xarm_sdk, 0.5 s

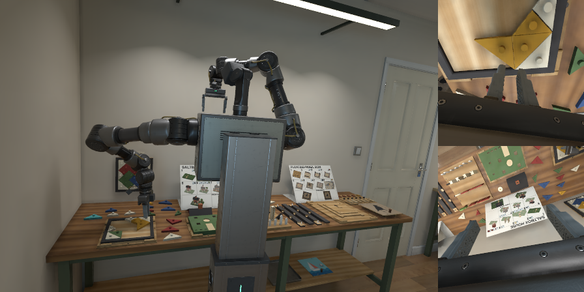R 381 66 1452, 0 0 -100, 0 100 0, 110. L 281 404 874, -1 -6 -100, 98 -19 0, 20. Base. Camera -903 260 1434, 97 -18 -14, -17 -98 8
right.set_servo_cartesian([380.7, 65.6, 1452.3, -179.9, 0.0, -180.0])
right.set_gripper_position(850)
left.set_servo_cartesian([280.7, 404.3, 874.4, 179.8, 3.7, 79.3])
left.set_gripper_position(152)
base.move(0.0, 0.0, 0.0)

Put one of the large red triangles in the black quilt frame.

right.set_servo_cartesian([381.0, 65.5, 1452.1, -180.0, 0.0, -180.0])
left.set_servo_cartesian([321.1, 276.5, 864.7, 180.2, 0.5, 78.1])
